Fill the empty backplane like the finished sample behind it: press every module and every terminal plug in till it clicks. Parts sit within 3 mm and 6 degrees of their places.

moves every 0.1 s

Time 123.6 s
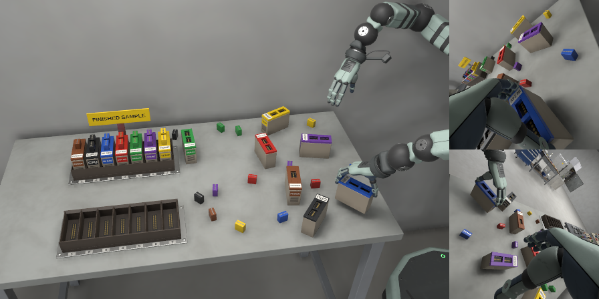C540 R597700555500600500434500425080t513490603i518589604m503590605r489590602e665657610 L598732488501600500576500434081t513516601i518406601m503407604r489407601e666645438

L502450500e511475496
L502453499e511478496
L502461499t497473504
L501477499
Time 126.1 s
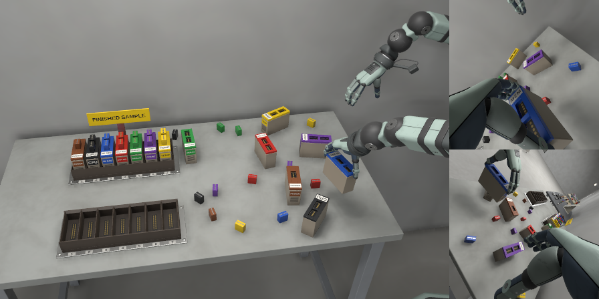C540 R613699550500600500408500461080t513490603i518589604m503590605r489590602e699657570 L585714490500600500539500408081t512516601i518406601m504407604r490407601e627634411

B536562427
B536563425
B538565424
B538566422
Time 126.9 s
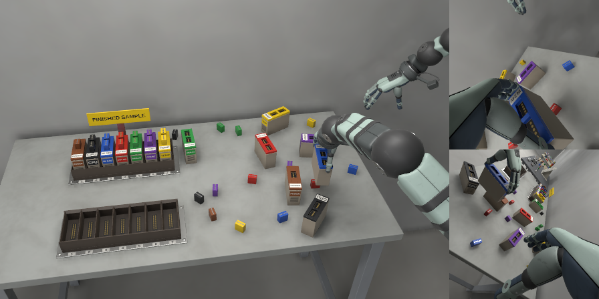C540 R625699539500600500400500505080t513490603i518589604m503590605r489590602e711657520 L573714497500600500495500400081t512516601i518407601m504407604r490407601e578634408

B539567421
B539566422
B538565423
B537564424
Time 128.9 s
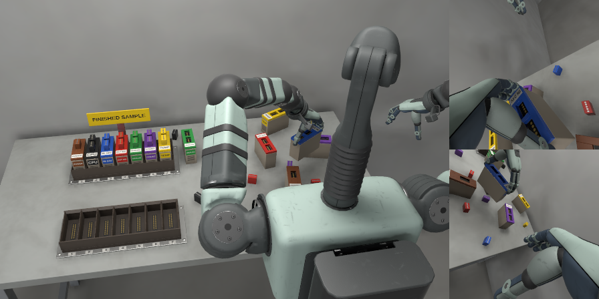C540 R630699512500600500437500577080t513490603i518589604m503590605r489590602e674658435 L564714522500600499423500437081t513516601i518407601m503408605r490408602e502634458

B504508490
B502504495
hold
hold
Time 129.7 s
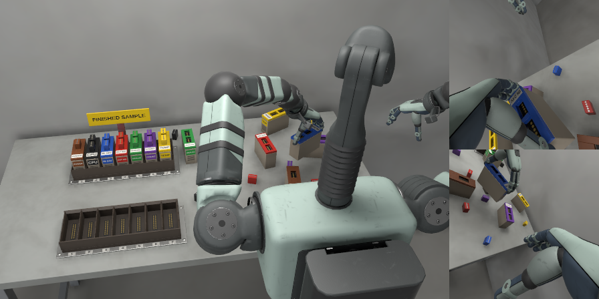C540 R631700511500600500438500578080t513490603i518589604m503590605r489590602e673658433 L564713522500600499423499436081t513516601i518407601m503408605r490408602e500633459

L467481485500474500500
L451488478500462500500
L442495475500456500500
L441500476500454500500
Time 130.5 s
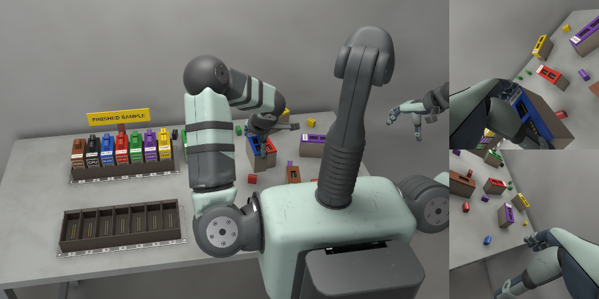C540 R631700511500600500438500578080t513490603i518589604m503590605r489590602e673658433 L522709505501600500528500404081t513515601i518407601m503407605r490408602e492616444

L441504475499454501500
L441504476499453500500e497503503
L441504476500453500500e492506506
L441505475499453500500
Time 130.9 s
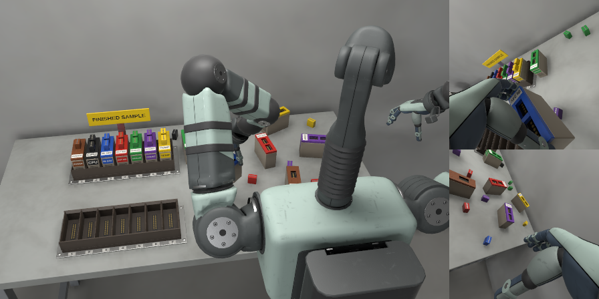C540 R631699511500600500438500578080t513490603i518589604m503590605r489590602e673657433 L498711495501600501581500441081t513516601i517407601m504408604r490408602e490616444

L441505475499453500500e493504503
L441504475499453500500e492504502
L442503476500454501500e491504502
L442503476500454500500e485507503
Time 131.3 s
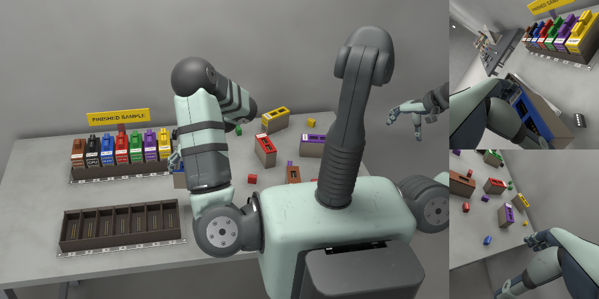C540 R631699511500600500438500578080t513490603i518589604m503590605r489590602e673658433 L474713485500600500600500505081t513516601i517407601m504408604r490408602e485617444

L442504476499454500500e481510504
L442504475499454500500e479512505
L441504475500454500500e476515505
L442504476500454500500e478517506
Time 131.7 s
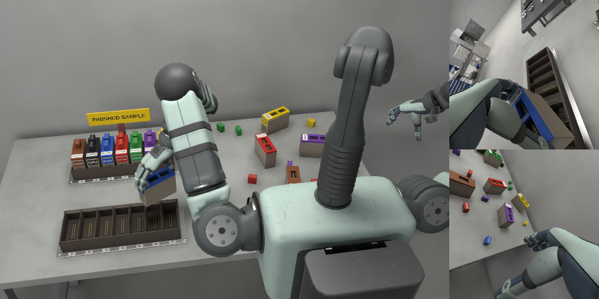C540 R630699511500600500438500578080t513490603i518589604m503590605r489590602e673658433 L450715475500600500575500567081t513516601i517407601m504408604r490408602e475621445

L442504476500455500500e477521508
L442504476500455500500e477526510
L443507475500455500500e476533513
L446511477500458500500
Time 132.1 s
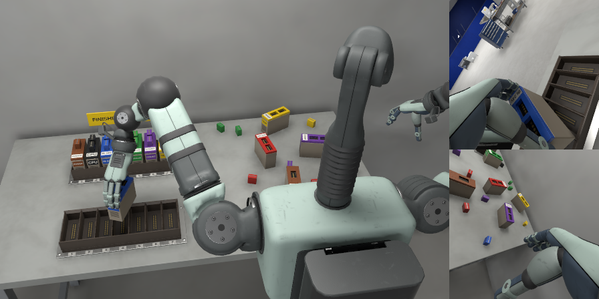C540 R631699511500600500438500579080t513490603i518589604m503590605r489590602e673658433 L426717465500600500517500599081t513516601i517407601m504408604r490408602e465632449

L460516483500469500500i500518505
L476518489500481501500
L490512495500492501500
hold
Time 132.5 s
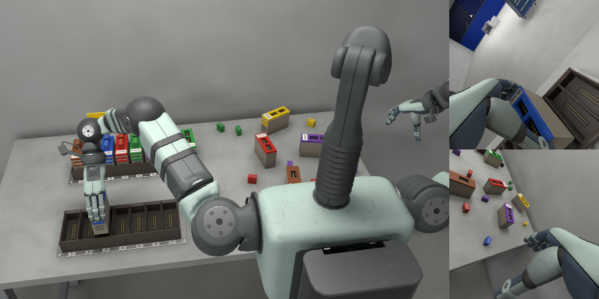C540 R630699511500600500438500578080t513490603i518589604m503590605r489590602e673658433 L413724460500600500485500599081t513516601i518407601m504408604r490408602e458644451

hold
hold
hold
hold
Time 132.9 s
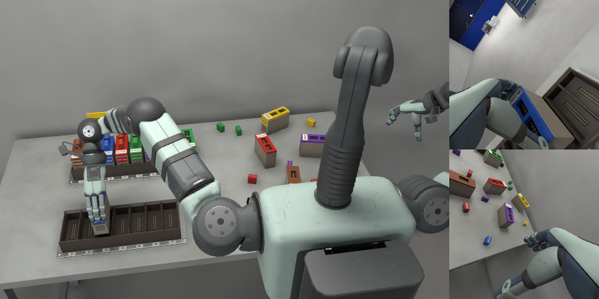C540 R630699511500600500438500579080t513490603i518589604m503590605r489590602e673658433 L414724460500600500485500599081t513516601i518407601m504408604r490408602e458645451

L501500499
hold
hold
hold
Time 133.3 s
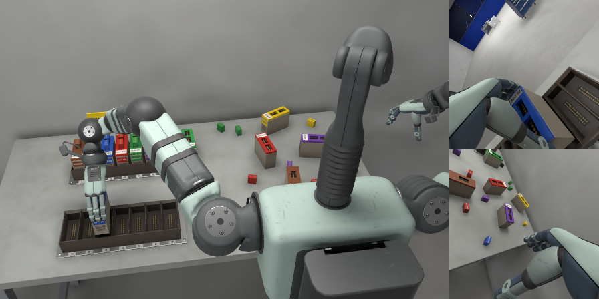C540 R630699511500600500438500579080t513490603i518589604m503590605r489590602e673658433 L414724460500600500485500599081t513516601i518407601m504408604r490408602e458645451

L501499501500500499500
L502498503499501499500
L502499502
L501500500499501500500
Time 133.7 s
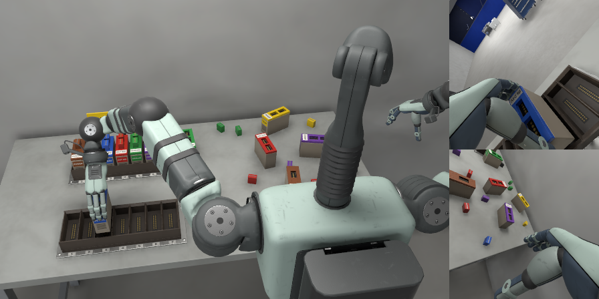C540 R630699511500600500438500579080t513490603i518589604m503590605r489590602e673658433 L415724462500600499486501599081t513516601i518407601m504408604r490408602e459646453

L500504498
L500508498
L500511498
L500513498
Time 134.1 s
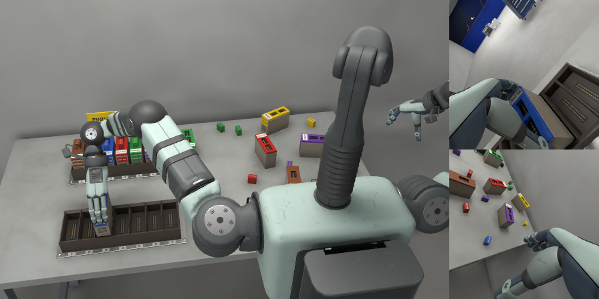C540 R630699511500600500438500578080t513490603i518589604m503590605r489590602e673658433 L414728461500600498487502599081t513516601i518407601m504408604r490408602e458648453

L500513499
L500513498
L500513498
L500515498
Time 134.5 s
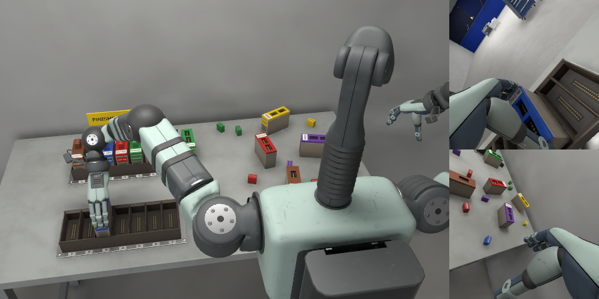C540 R631699510500600500438500578080t513490603i518589604m503590605r489590602e673658433 L414732461500600498487502599081t513516601i518406601m504408604r490408601e457651453

L501516498
L500518499
L499514499
Lt500470504i499516504m500512501r500507502
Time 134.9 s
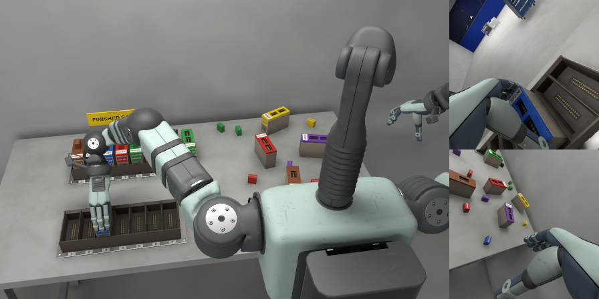C540 R631699510500600500438500578080t513490603i518589604m503590605r489590602e673658433 L415735461499600499486501599081t513515601i518406601m504407604r490407601e456653453

hold
hold
L500505498t500479504i500513504m500510502r500506502
L500501497t500494502i500505502m500504501r500503501
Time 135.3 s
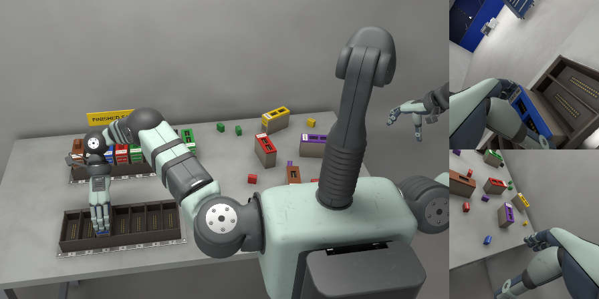C540 R631700511500600500438500579080t513490603i518589604m503590605r489590602e673657433 L415735462500600499487501599081t514514602i518404600m503405604r490405601e456653453

L500500497t499501499i500501500m500501500r500501500
Lt499501499i500501500m500500499r501500500
L500500498t500501499i501500500m500500499r500499500
L500499498i500499499m500499499r500499499
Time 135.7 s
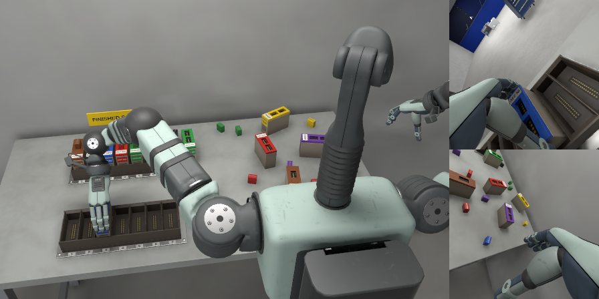C540 R630699511500600500438500579080t513490603i518589604m503590605r489590602e673658433 L414735462500600499487501599081t514517600i518403599m503405603r490404600e456652453

Lt500503498i500497498m500497498r500497498
L501497499500501500500t499507496i500493495m500492495r500493495
L503489501500505500500t498511492i500490493m500490493r500492494
L509481504500512500500t497508494m500492494r500492494
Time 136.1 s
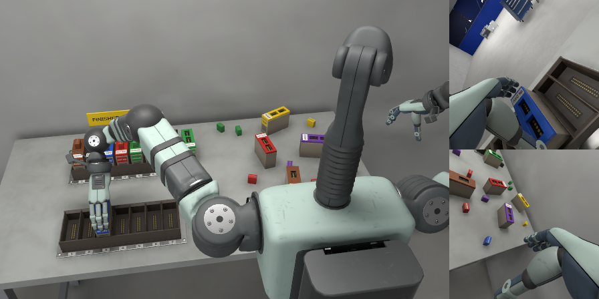C540 R630699511500600500438500579080t513490603i518589604m503590605r489590602e673658433 L415732462500600498492502600081t513526594i518395594m503396597r490397595e457650453

L521484512500527501500t500504496i500496497r500495495
L533492520501541503500t501500499i499500500
L540497525502549503500i500502501r500499499
L542499526502551503500t500500501
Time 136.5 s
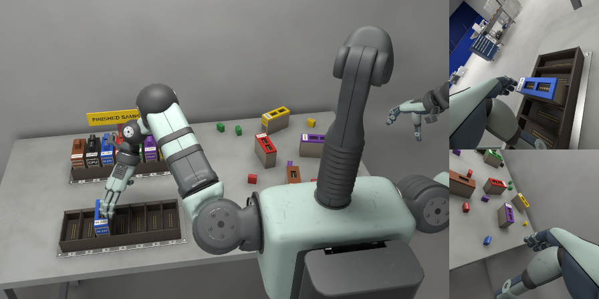C540 R631699511500600500438500579080t513490603i518589604m503590605r489590602e673658433 L429729471497600501549501587081t513527592i518394593m503393595r490393591e465636452

L541500525502551503500i500501501
L541501524502549502500
L541501523503547501500
L541501521503546501500
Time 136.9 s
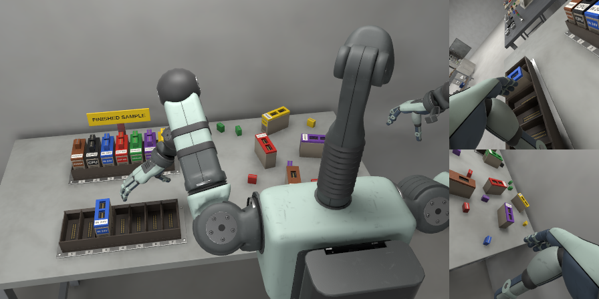C540 R631699511500600500438500578080t513490603i518589604m503590605r489590602e673658433 L446729482497600507594501534081t513528593i518395593m503393595r490393591e477627451

L540500519503545500500
L540500518503543500500
L540500517503541500500
L541501515502540499500
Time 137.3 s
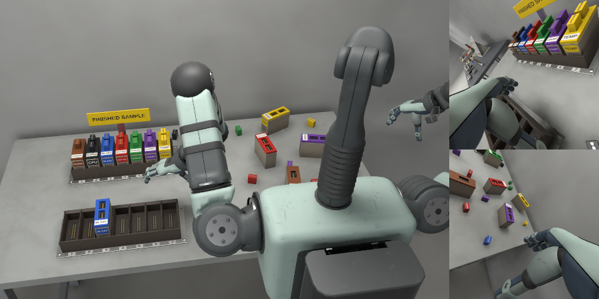C540 R631699511500600500438500578080t513490603i518589604m503590605r489590602e673658433 L464729490502599510596501473081t513528593i518395593m503393595r490393591e484622449

L541501512502538499500
L541501509502537499500
L541500507502535498500
L542500506502534498500
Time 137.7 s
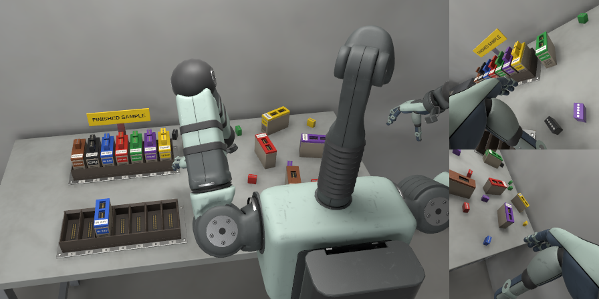C540 R631699511500600500438500578080t513490603i518589604m503590605r489590602e673658433 L482730494509599510569500428081t513528593i518395593m503393595r490393591e485619447

L542500503502532498500
L542500500501531498500
L542500497501529498500
L542500495500528498500
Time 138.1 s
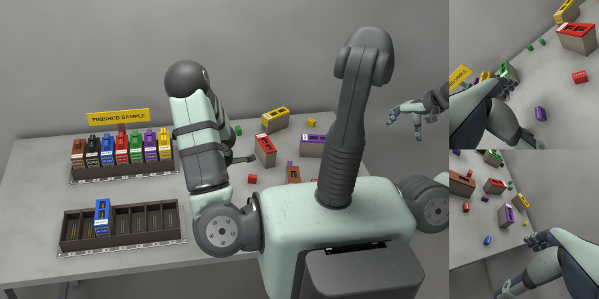C540 R631699511500600500438500578080t513490603i518589604m503590605r489590602e673658433 L500730494515599506532501405081t513528593i518395593m503393595r490393591e482619446

L543500493500527499500
L543501491500525499500
L544501488500523498500
L544500486500522498500
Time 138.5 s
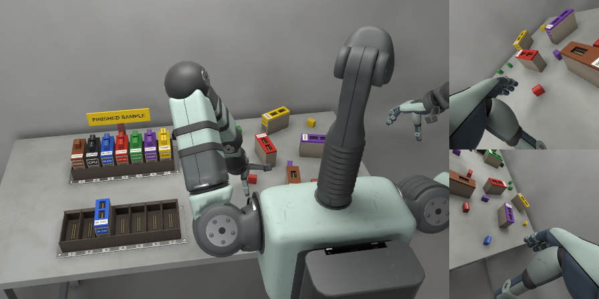C540 R631699511500600500438500579080t513490603i518589604m503590605r489590602e673658433 L519730490518598500497500400081t513528593i518395593m503393595r490393591e482621447

L544500484500521499500
L545501482500519499500
L545501480500517499500
L545500479500516499500
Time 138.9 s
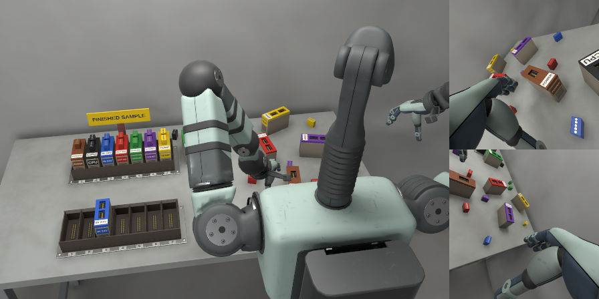C540 R631699511500600500438500579080t513490603i518589604m503590605r489590602e673658433 L538731483518598495470500405081t513528593i518395593m503393595r490393591e489622450

L545500477500514499500
L545500477499513499500
L545500476499511499500
L543500476500509499500
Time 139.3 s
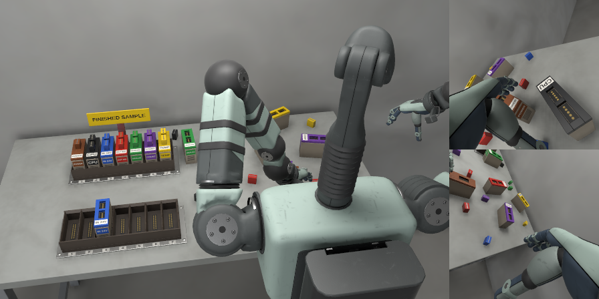C540 R631699511500600500438500579080t513490603i518589604m503590605r489590602e673657433 L557731474518598490454500411081t513528593i518395593m503393595r490393591e501622451

L536500479500507499500
L527500484500505499500
L514500491
L504499496
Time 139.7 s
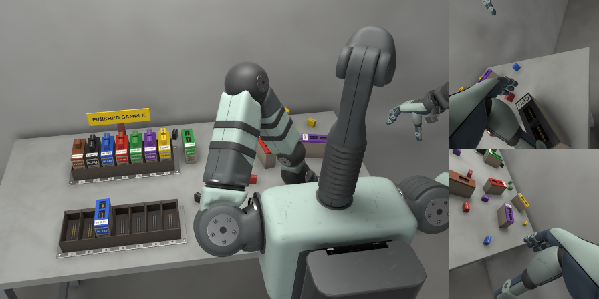C540 R631699511500600500438500579080t513490603i518589604m503590605r489590602e673657433 L567731468518598489449500414081t513528593i518395593m503393595r490393591e511623450

L499499499500500500500
hold
hold
hold
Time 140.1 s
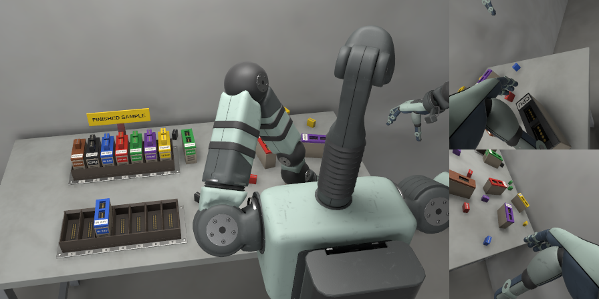C540 R631699511500600500438500578080t513490603i518589604m503590605r489590602e673657433 L567731468518598489449500414081t513528593i518395593m503393595r490393591e512622450

hold
hold
L498499499
hold
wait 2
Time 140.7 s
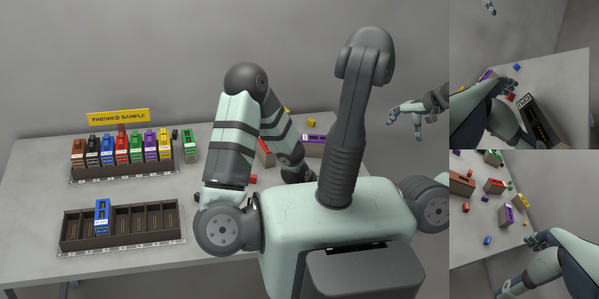C540 R631699511500600500438500579080t513490603i518589604m503590605r489590602e673657433 L567731468518598489449500414081t513528593i518395593m503393595r490393591e511622450

L499509499501501500500t500496502i500503502m500504503r500504503e495513512
L499519499t500495503i500504503m500506504r500505504e493524520
L498521499i500504503r500505504e497523518
L498516499t500497502i500504503m500506504r500505504e501516511
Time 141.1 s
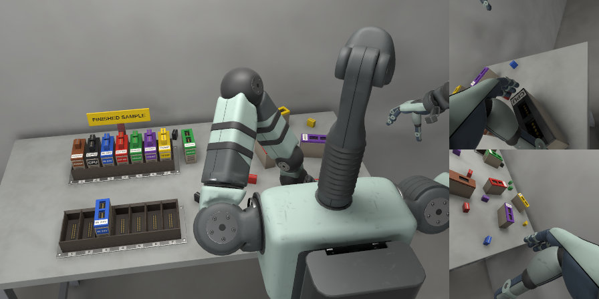C540 R631699511500600500438500579080t513490603i518589604m503590605r489590602e673657433 L567737468518598490448500415081t513524596i518398596m503399598r490398595e510629455

L499508498500500500500i500504503m500505503r500506504
Lt500498501i500504503m500505503r500506504
Lt500498501i500504503m500505503r500506503
Lt500497502i500505503m500505503r500501500
